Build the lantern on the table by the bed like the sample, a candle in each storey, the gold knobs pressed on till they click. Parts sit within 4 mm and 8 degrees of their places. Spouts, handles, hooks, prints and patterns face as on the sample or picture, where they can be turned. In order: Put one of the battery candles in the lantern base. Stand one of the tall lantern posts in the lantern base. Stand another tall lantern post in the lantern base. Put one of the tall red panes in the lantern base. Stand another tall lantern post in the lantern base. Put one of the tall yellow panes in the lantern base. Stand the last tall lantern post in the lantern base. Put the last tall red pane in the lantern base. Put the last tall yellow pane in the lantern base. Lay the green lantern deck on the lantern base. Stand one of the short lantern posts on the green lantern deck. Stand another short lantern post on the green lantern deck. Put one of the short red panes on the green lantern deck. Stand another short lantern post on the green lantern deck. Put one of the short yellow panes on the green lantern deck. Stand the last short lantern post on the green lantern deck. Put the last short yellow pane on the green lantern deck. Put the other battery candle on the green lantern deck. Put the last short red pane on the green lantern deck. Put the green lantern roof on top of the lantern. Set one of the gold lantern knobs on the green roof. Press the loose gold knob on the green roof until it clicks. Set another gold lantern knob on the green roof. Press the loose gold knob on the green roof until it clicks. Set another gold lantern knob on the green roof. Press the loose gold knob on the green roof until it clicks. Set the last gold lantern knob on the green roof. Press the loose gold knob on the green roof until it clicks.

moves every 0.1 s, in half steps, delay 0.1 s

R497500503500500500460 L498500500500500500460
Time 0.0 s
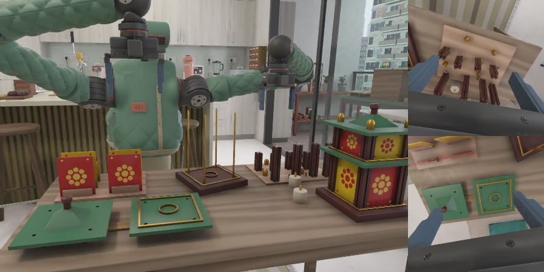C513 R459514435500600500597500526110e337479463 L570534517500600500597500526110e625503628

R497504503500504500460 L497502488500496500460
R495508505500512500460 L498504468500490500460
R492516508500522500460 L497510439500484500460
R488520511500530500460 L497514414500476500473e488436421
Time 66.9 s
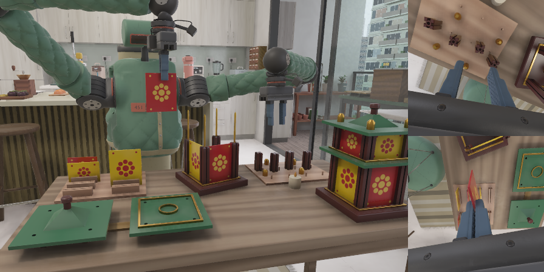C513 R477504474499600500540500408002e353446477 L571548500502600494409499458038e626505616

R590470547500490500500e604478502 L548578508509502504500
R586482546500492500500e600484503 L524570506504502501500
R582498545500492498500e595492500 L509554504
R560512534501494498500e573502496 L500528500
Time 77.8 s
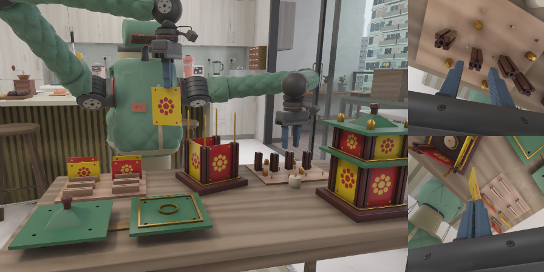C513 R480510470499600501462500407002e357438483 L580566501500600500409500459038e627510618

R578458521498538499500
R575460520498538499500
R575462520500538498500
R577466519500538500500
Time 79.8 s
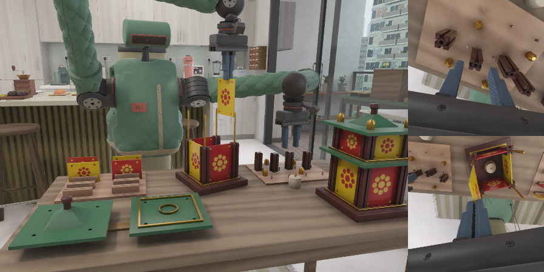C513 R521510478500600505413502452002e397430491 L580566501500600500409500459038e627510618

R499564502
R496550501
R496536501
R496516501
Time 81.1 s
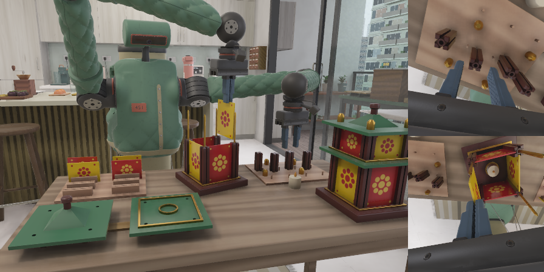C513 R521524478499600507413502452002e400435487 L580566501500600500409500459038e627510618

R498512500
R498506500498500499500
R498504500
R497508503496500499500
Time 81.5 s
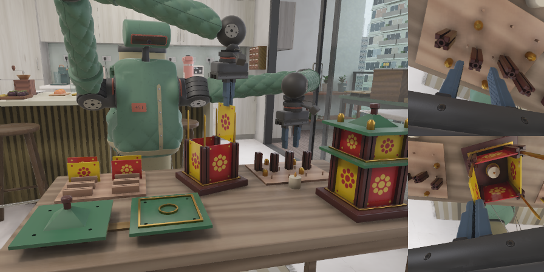C513 R521526478499600506413502452002e400435487 L580566501500600500409500459038e627510618

R495514505496500499500
R495522505
R497540505500500498500
R497556503
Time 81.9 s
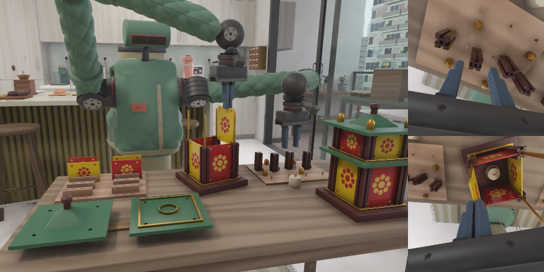C513 R521530478500600504413502452002e401436487 L580566501500600500409500459038e627510618

R496576501e529528482
R496586501
R499580502
R497568503
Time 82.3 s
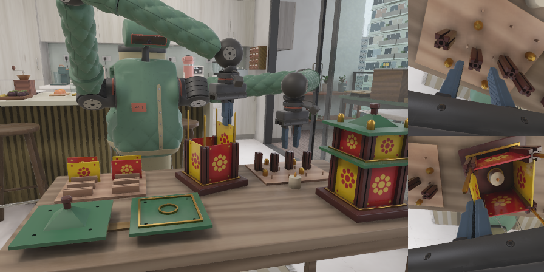C513 R521546479500600504413502451002e405441483 L580566501500600500409500459038e627510618

R497542503
R496528501
hold
hold
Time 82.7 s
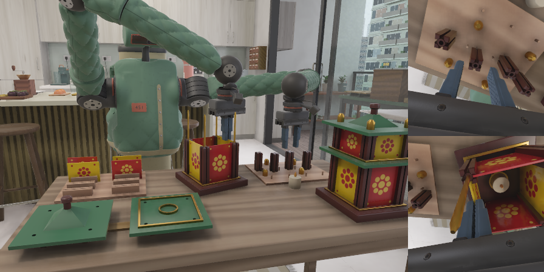C513 R520555479500600504413502452002e407443482 L580566501500600500409500459038e627510618

R499502502
hold
R499502502500500500540
R498502500500500500540
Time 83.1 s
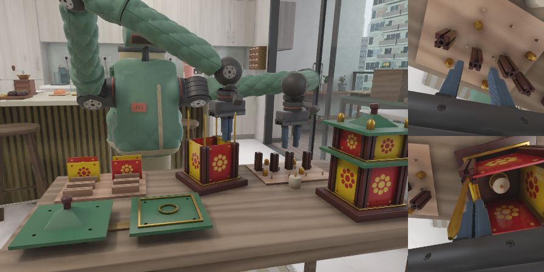C513 R521555479500600504413502452002e407443482 L580566501500600500409500459038e627510618

R498502500500500500540
R498500500500500500537
hold
R497500503
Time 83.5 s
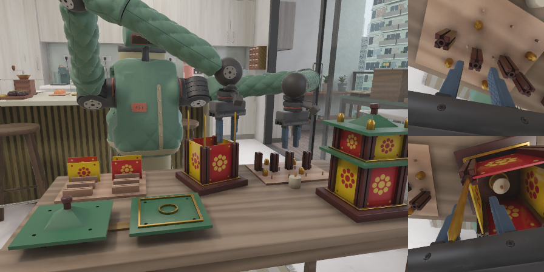C513 R521555478500600504413502452056e407443482 L580566501500600500409500459038e627510618

hold
hold
R498496500
R498482500
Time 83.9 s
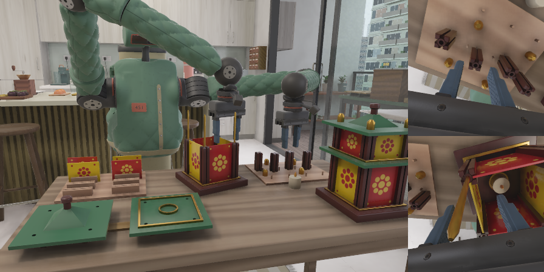C513 R520555479500600504413502452064e407443482 L580566501500600500409500459038e627510618

R498462500
R496440499
R493424496500498498500
R487410483500490498500e475482508
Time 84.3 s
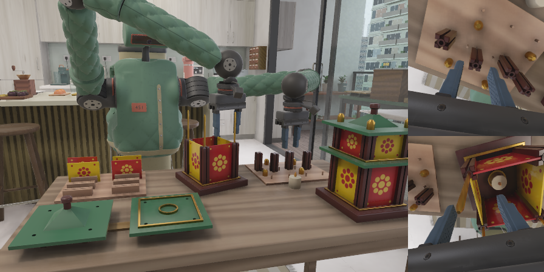C513 R520546478500600504413502451064e403439484 L580566501500600500409500459038e627510618

R479406468500482500500
R469420452500474500500
R461438436498468500500
R457460430498464500500
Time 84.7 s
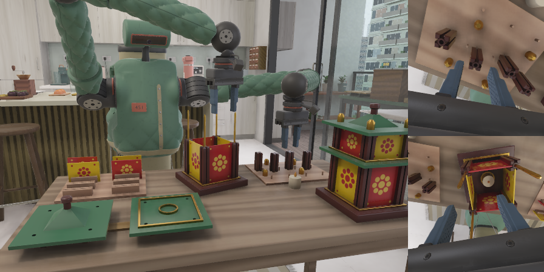C513 R516528470500600503421502439064e393438483 L580566501500600500409500459038e627510618

R457474430498462500500
R457490430500464500500
R457498428500462500500
R457504430498462500500e478536471
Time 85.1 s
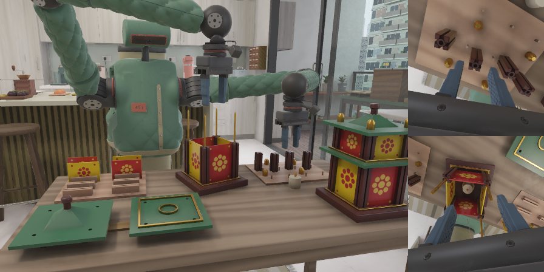C513 R507523455499600503440502420064e384445476 L580566501500600500409500459038e627510618

R457506430498462499500e479534474
R457508430498462499500
R457510430498464500500
R457512428498462500500
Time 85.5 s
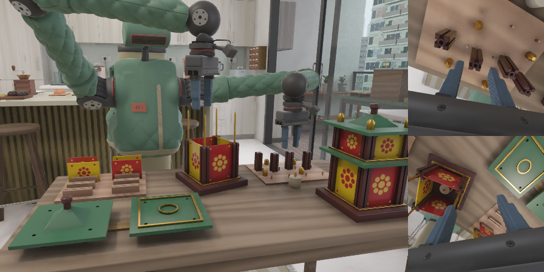C513 R499524440499600501465501406064e376451471 L580566501500600500409500459038e627510618

R457520430500462498500
R455530429500462498500
R455542429498464499500e489548472
R461558436498466500500e495550472
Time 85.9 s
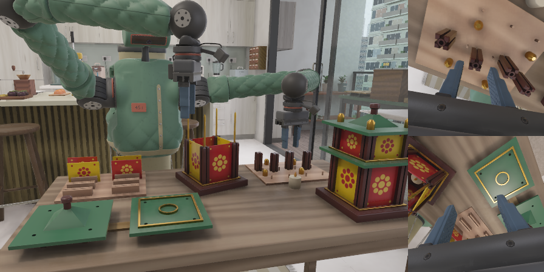C513 R490529424500600501492501400064e370461466 L580566501500600500409500459038e627510618

R464574441500468500500e496558470
R469592450500472500500e500564469
R476598461498480499500e503562472
R483604473498486499500e508562473
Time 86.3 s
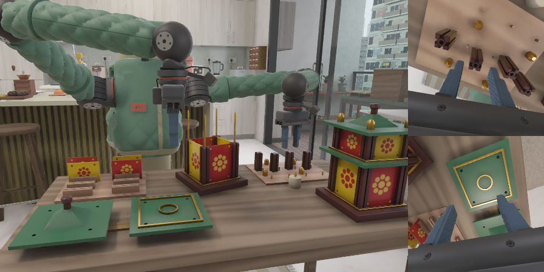C513 R483545412499600501514501401064e367472460 L580566501500600500409500459038e627510618

R488602485500490498500e512558476
R492600492500494500500
R495588495
R498566500
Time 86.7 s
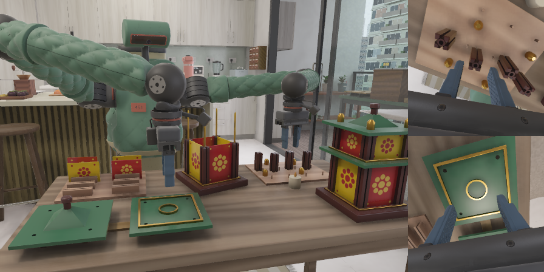C513 R481566409500600500520500402064e367482457 L580566501500600500409500459038e627510618

R499542502
R497518503
hold
hold
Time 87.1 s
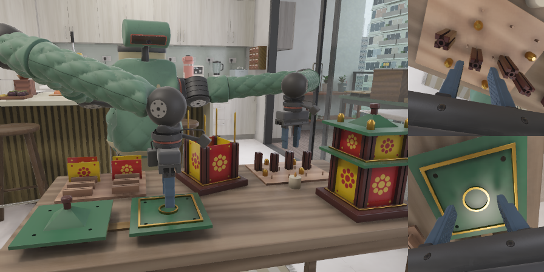C513 R481574409500600500520500402064e368485456 L580566501500600500409500459038e627510618

hold
R498516500
R498530500
R498534500
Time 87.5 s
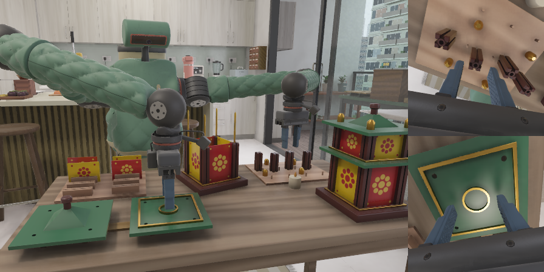C513 R481577409500600500520500402064e368486455 L580566501500600500409500459038e627510618

R498524500
R499512502
hold
hold
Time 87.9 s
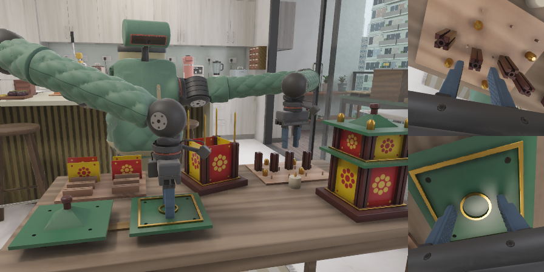C513 R481580409500600500520500402064e368488455 L580566501500600500409500459038e627510618

hold
R498500500500500500460
R498500500500500500460
R498500500500500498460
R496500501500500498460
